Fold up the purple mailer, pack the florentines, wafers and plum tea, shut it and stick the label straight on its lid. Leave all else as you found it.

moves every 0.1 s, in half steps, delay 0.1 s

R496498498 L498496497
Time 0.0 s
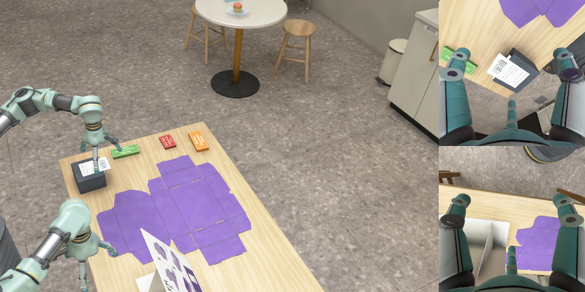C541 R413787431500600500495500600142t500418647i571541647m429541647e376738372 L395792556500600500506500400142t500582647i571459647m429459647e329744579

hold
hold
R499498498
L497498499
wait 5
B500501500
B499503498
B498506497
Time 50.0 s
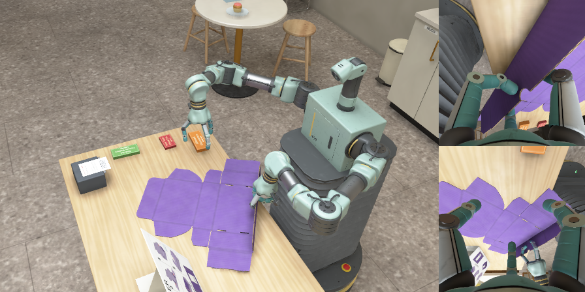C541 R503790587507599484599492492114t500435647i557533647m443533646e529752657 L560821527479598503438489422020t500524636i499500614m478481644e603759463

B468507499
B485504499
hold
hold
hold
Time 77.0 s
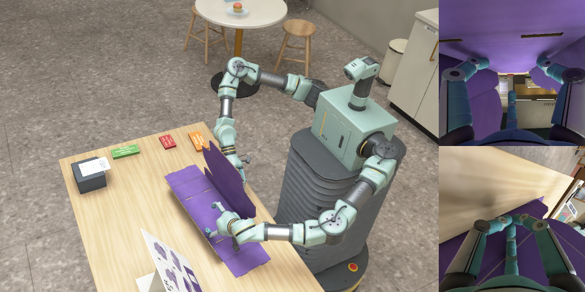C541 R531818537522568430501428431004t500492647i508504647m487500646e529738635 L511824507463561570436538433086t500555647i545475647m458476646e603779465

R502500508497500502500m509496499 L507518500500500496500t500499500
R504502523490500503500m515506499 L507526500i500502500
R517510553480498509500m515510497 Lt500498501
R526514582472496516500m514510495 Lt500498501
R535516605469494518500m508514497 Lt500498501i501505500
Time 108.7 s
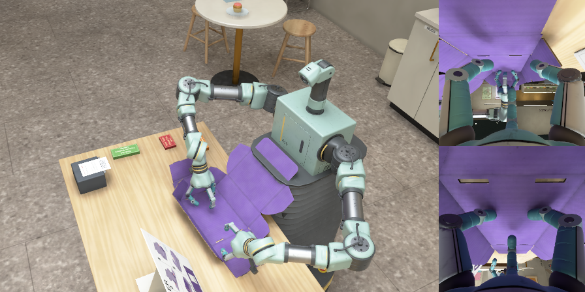C541 R501828530517594470598483503058t500463639i532518639m468519640e480750614 L522817468464569563443536427070t500544646i538479646m463478646e614770436

Rt500496503 L448522431
Ri501500502 L460514475496498498500
Rt500495503 L474506519
Ri502499501 L475500545
Rt500495502 L470500556
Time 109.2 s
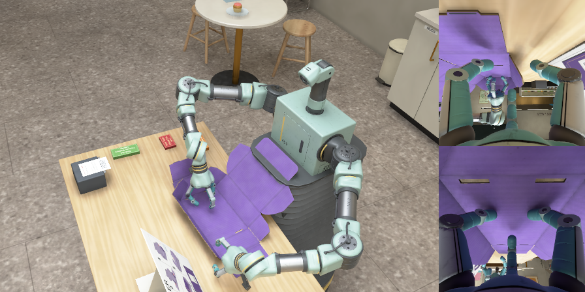C541 R501828530517594470598483503058t500463640i532519640m468519640e480750614 L514820465464571561444536426070t500544646i538479646m463478646e605771438

L469502555
Rt500495501 L477502541
Ri503500501
hold
R503508501
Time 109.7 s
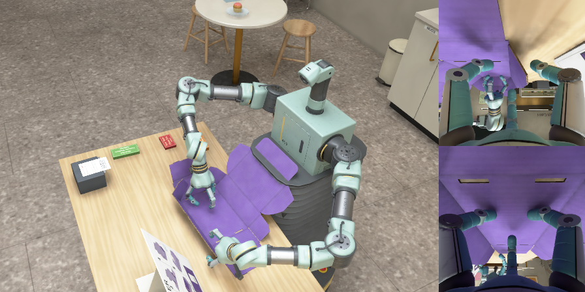C541 R501828530518594470598483503058t500463639i532518639m468519640e480750614 L510820472464571561444536425070t500544646i538479646m463478646e601772439

hold
Ri503501501 L499498503
hold
Ri504501501
R503514501
R503516501t500496501 L511494503
L528484509e521484492
Rt500496502i504501502 L545474518e540484489
L552466530e546478487
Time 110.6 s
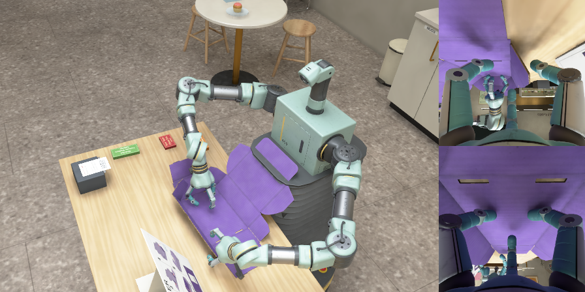C541 R501829530517594470598483503058t500463638i532519638m468519640e480751614 L512819473464571561444536425070t500544646i538479646m463478646e605770438

L547466542e541486490
Ri505501503 L537470552
L524472562t500498499
Rt500496502 L509476568
Rt500497502 L497480571
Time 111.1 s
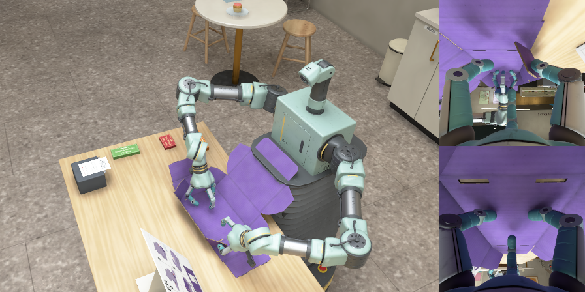C541 R501829530517594470598483503058t500463638i532519638m468519640e480750613 L521813483464571560444535425071t500545646i538479646m463478646e611767437

Ri505501504 L483486570t500498500
L471494565t500498500
R504514502 L460502558
Ri506501504 L466504538t500498500
Rt500498502 L497500499t500498500
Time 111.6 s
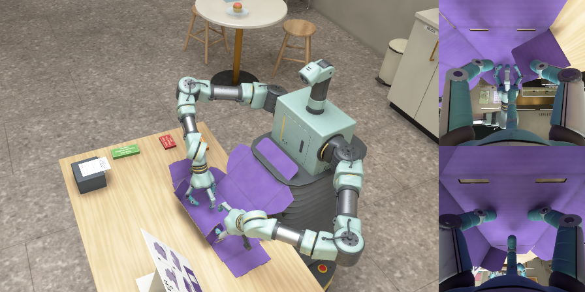C541 R501829530518594470598483503058t500463638i532519639m468519640e480750613 L515811497464571561444536425070t500543645i538479646m463478646e602767438

L526492462
L540488433
Ri507500504 L529484423t500501500
Rt500498501 L505478421
L489474433t500502500
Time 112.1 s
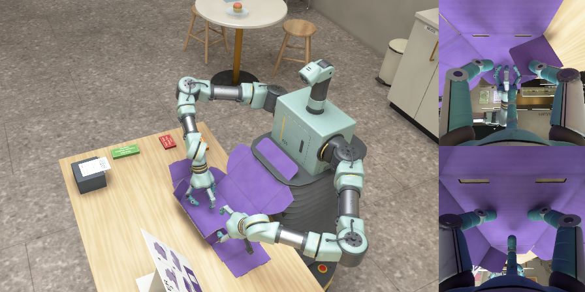C541 R501828530518594470598483503058t500463639i532519639m468519640e480750613 L520809485464571561444536425069t500542645i538479646m463478646e610766437

L486480460
Ri508501504 L493490483
Rt500499501
hold
hold
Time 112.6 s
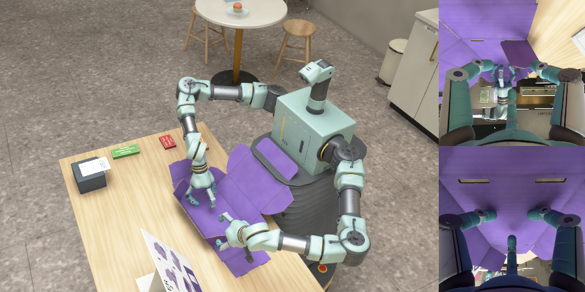C541 R501828530518594470598482503058t500463638i532519639m468519640e480750613 L518807480464571561444536425070t500543645i538479646m463478646e609765437

hold
Ri509501504
L499500503
Ri509501503 L498500504
hold
Ri510501503
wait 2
L537516497
L574532492
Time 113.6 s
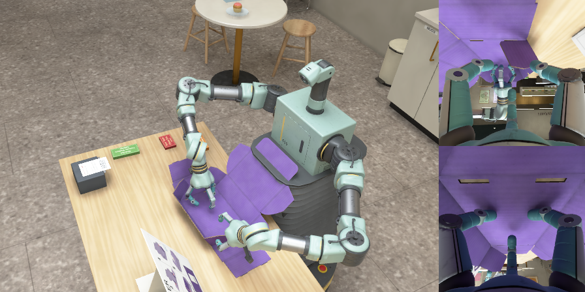C541 R501828530518594470598482503058t500464638i532519639m468519640e480750613 L518808480464571561444536425070t500543645i538479646m463478646e610766437

Rt500499501 L607546494
Ri510501504 L614544501
L614542513
Rt500499500i510501504 L611542521
L609544529
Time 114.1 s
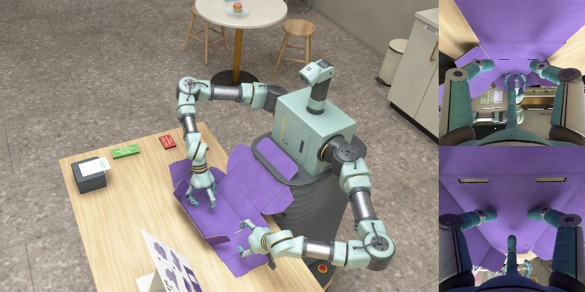C541 R501828530518594470598482503058t500464638i533519639m468519640e480750613 L542818480464571560444535425070t500543645i538479646m463478646e633769436

Ri511501504 L601546532
L568532530
Rt500500501i511502504 L528516528e511498503
L490504536
L471502547
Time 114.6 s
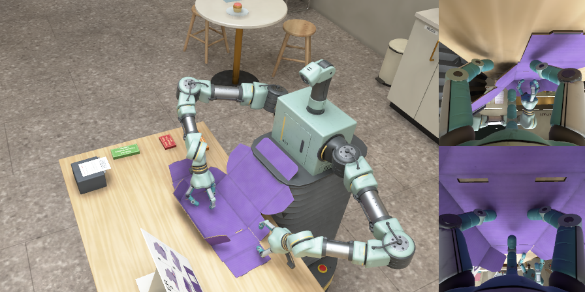C541 R501828530518594470598482503058t500463638i533518639m468519640e480751613 L555824487464571561444535425070t500543645i538479646m463478646e643769437

L467502556
Ri511502504 L469498550
L468482525
L468464497
L460450484
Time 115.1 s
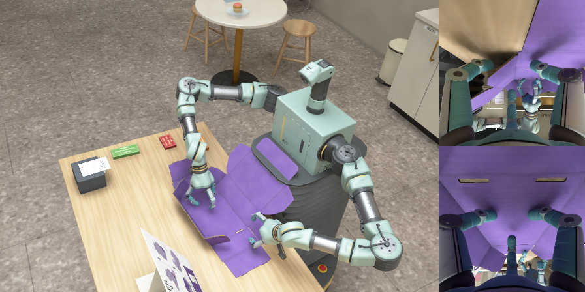C541 R501828530518594470598482503058t500464638i533519639m468519640e480750613 L547821493464571561444536425070t500543645i538479646m463478646e635770436

Ri512502504 L457446486
L449448499i499500500
L447452512
Ri512503504 L447460528
L449466539i497500499
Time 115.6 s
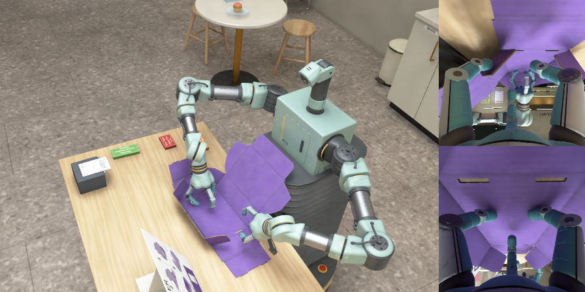C541 R501828530518594470598482503058t500464638i533519639m468519640e480750613 L536812494464571561444536425071t500543645i539479646m463478646e625768435

L453478550e435490503
L460488558i496499499e432490507
L468500565
L478508559i497499500
Rt500499500 L497502518
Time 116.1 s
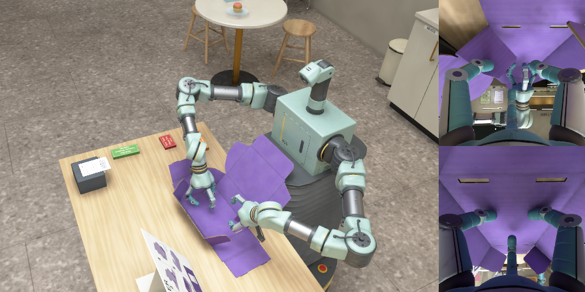C541 R501828530518594470598482503058t500464638i533519639m468519640e480751613 L528811506464571561444536425069t500543645i536478645m463478646e612766436

L516494472
Rt500499500i513503505 L538490439
L555492436i500500501
Ri513503505 L570494453i501500501
L574494471499498498500i502500500
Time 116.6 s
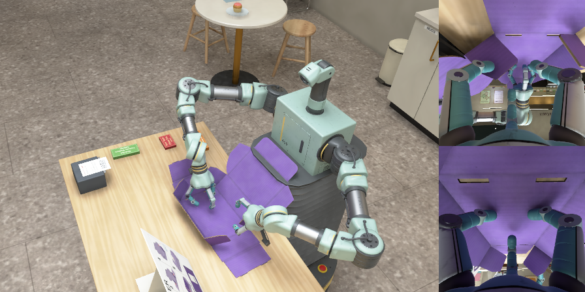C541 R501828530518594470598482503058t500464638i533519639m468519640e480751613 L538809496464571561444536425069t500543645i536478646m463478646e623766435

L553500476497488490500
L524508470496476481500
L501514462494466473500
L493516460495462471500
L493516460492462470500
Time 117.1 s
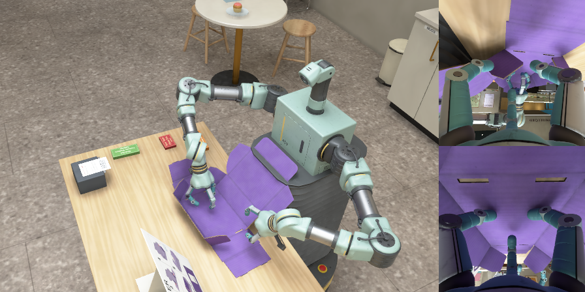C541 R501828530518594470598482503058t500463638i533519639m468519640e480751613 L543812489464577552463540416070t500543645i537478645m463478646e631764435

L493516460492462470500
Rt500500501i514504505 L495516459492462470500
L492516458493462472500
L492516458493462472500
L493518460493462472500e470484501
